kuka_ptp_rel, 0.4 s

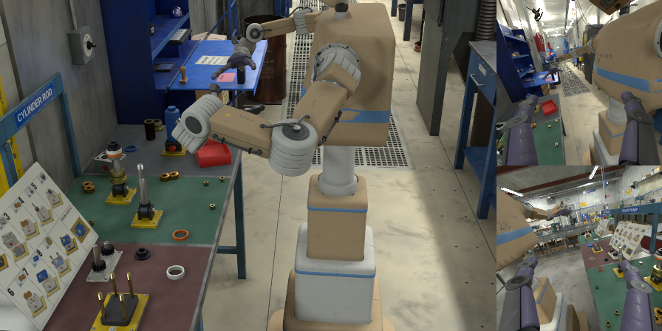R joints 56 69 -67 80 -45 74 139, 374 -289 388, 3 100 -7, 96 -4 -26, 126, tips 0 -74 146, 0 74 147. L joints 41 73 -29 103 -67 73 125, 280 258 485, -22 -97 -7, -97 23 -6, 126, tips 0 75 146, 0 -74 147. Torso joints 674. Base. Camera 29 1607 1013, 14 -88 -46, -99 -14 -3

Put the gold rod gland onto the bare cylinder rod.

R: PTP_REL {A1 0.09, A2 -0.05, A3 -0.11, A4 -0.10, A5 -0.03, A6 0.05, A7 -0.04}
L: PTP_REL {A1 0.04, A2 -0.05, A3 -0.01, A4 -0.01, A5 -0.01, A6 -0.04, A7 0.04}
SET_base({forward -25.0, left -93.2, turn_left 7.11})
